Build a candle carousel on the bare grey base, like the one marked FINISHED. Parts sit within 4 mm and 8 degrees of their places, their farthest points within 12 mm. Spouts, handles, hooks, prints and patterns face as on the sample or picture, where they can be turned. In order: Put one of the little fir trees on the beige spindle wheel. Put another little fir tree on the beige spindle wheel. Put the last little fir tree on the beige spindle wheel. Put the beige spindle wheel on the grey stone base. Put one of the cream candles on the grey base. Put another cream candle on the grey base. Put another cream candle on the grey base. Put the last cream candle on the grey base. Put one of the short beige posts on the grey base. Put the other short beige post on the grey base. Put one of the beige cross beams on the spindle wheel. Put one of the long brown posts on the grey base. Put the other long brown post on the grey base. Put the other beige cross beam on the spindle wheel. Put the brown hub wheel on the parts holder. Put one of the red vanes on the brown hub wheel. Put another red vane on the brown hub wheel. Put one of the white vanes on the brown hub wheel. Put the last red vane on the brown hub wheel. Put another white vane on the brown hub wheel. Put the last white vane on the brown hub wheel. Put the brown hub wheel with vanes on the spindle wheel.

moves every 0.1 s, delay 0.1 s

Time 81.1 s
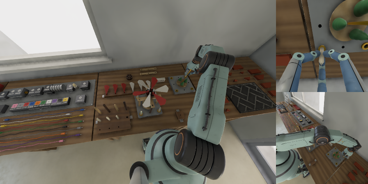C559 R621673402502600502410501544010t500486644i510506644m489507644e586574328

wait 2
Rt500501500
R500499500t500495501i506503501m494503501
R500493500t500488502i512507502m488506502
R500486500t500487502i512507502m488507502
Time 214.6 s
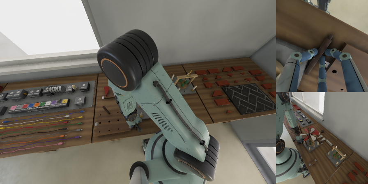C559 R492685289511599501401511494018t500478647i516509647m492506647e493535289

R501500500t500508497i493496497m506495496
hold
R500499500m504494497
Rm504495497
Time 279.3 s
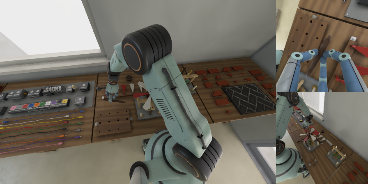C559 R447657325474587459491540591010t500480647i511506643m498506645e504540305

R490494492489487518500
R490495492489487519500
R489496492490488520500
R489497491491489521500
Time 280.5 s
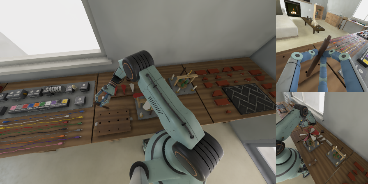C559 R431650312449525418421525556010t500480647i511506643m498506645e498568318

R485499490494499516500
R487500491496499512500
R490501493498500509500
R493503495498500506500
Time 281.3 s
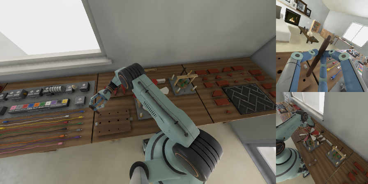C559 R422651306448501415415506552010t500480647i511506643m498506645e492582318

hold
R501504500500500501500
R502508499
R502510499499500501500
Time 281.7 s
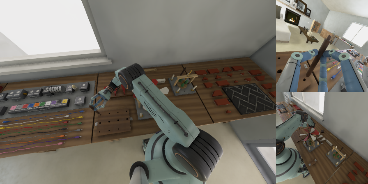C559 R422652306448501415415505552010t500480647i511506643m498506645e492584318

R502509500
R501509500
R501508500
R500507500
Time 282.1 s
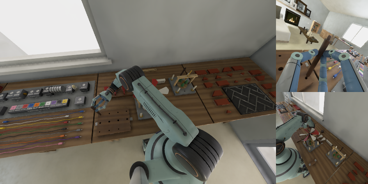C559 R423656306448499415415505552010t500480647i511506643m498506645e492588318

R500506500
R500506500
R500505500
R500505500m504489495
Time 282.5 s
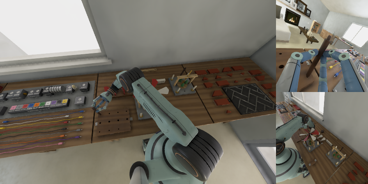C559 R423659306448499415415505552010t500480647i511506643m498506645e491590318

R500505500
R500504500
hold
hold
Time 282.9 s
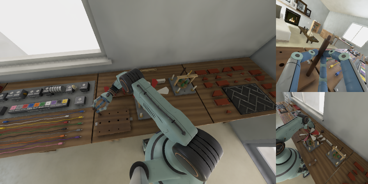C559 R423661306448499415415505552010t500480647i511506643m497506645e491592318

hold
Rt500505498i498499499m502495498
Rt500501500i499500500m501500500
Rt500498500i502501500m498501500
Rt500496500i504502500m496502500
Rt500490499i510506501m484507500
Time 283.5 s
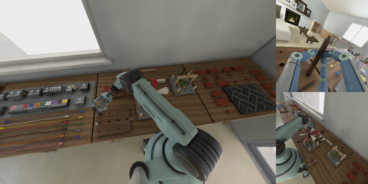C559 R423661306448500415415505552014t500478647i512507644m496508646e491591318

Rt500490499i510506502m478509500
Rt500496499i509505502m483506501
Rt500501500i505503502
Ri503502501m497500501
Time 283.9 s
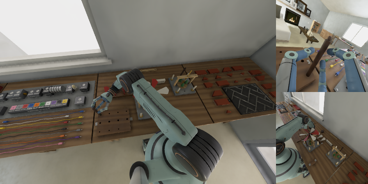C559 R423661306448500415415505552040t500470646i522513646m477515646e491591318

Ri502501501
Rt500501500
hold
hold
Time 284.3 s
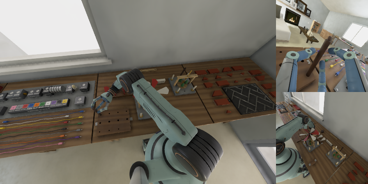C559 R423661306448500415415505552040t500472647i524514647m476515647e491591318

hold
R500494500t500493500i507504500m493503500
R500486500
R500475500
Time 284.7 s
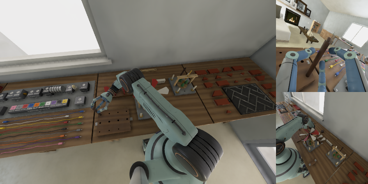C559 R423659306447500415415505552047t500468647i527516647m473516647e491591318

R500465500
R500458499
R501458499502500500500
R501469499513499501500
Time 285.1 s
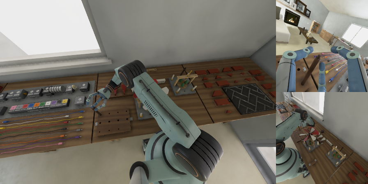C559 R423641306447501415415505553055t500465647i531518647m469518647e493573316

R500482499524498502500
R500491498530496503500
R500494497532495503500
R500495497533493502500
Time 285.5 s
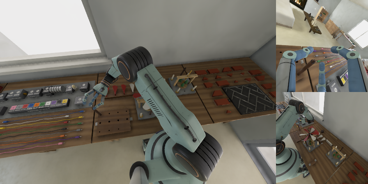C559 R423637305450528418413484547055t500465647i531518647m469518647e496559312

R500496496532491501500
R500497495532489500500
R500498495531488499500
R500499496530487498500
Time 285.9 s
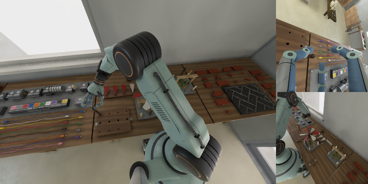C559 R423636304461567437408464518055t500465647i531518647m469518647e498538298

R499501496530485497500
R499501496529484496500
R499502496527483494500
R499502497526482492500
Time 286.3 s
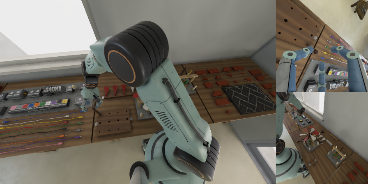C559 R423638303478591464407469480055t500465647i531518647m469518647e497530286

R498503498526482491500
R498503499523483491500
R499504499519485491500
R500504499513489493500
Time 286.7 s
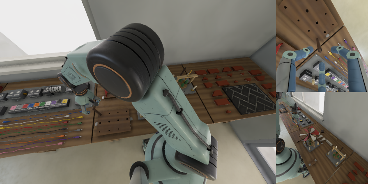C559 R423639304494599490413490452055t500465647i531518647m469518647e494528279

R500503500508494496500
R500501500504497498500
hold
R500500500
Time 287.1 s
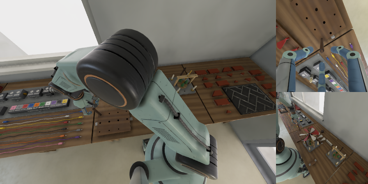C559 R423640303500600500417500444055t500465647i531518647m469518647e492529276

hold
R500501500t500506500i495497500m505497500
R499506500t500512500i490494500m511494500
R498512501t500512500i490494500
R498520501t500512500i490494500m511494500
R498528500500500499500t500512500i489494500m511494500
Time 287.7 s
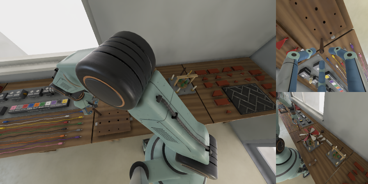C559 R423643304500600500417500444034t500476647i522513647m478513647e489531277

R499531500t500503500i496498500m503498500
R500530500t500505498i494496497m506496497
R500523500t500503500i496497500m504498500
R500516500t500504499i496497498m505497498
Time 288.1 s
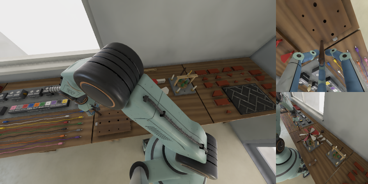C559 R422655304501600500417501444019t500483646i515509646m485509646e485536278

R500508500t500506498i493496497m507496497
Rt500509495i489494493m511494493
Rt500508496i490495495
hold
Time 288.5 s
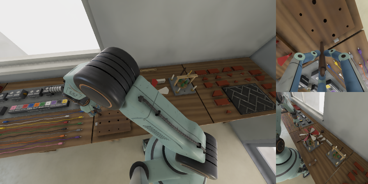C559 R422659304501600500417501444011t500487645i512507645m488507645e484538279

Rm509494495
hold
hold
R500494500
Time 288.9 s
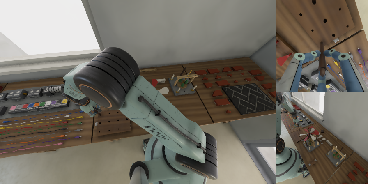C559 R422659304501600500417501444011t500487645i512507645m488507645e484538279

R500487500
R500483500
R502483501
R508487506500501500500
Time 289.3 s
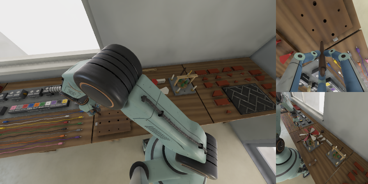C559 R422654304501600500417501444011t500487645i512507645m488507645e485536278

R515489513500503500500
R525489522500504500500
R532487528500505500500
R537486531500507500500
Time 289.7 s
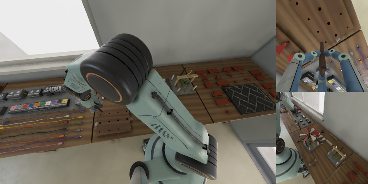C559 R431648311500600500415500448011t500487645i512507645m488507645e494530281

R539485532500509500500
R538486532500510499500
R539486532500510499500
R539487531500511499500
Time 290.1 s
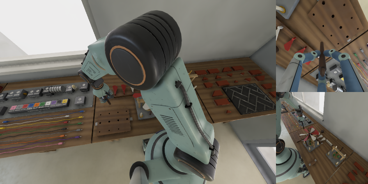C559 R445643323500600500409500458011t500487645i512507645m488507645e502525284

R540487530500512500500
R539487529500513500500
R540487529501513499500
R541487529501514499500
